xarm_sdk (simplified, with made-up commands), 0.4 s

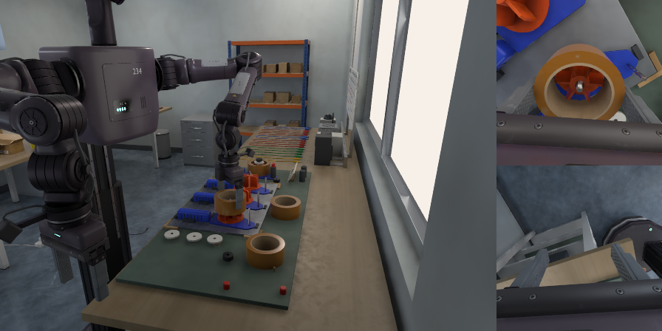R 441 -424 179, 0 0 -100, -100 0 0, 84. L 382 145 93, 0 0 -100, 88 -47 0, 105. Base. Camera 920 -697 551, -46 83 -32, 88 48 -1
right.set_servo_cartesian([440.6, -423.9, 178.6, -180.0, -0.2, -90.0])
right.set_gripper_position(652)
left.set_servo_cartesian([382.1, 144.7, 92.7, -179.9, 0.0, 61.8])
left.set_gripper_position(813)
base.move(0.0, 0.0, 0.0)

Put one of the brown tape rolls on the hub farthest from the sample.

right.set_servo_cartesian([440.7, -424.0, 178.5, -180.0, -0.2, -90.0])
left.set_servo_cartesian([382.5, 144.3, 66.2, -180.0, 0.0, 61.8])
left.set_gripper_position(711)
base.move(0.1, 0.0, 0.0)
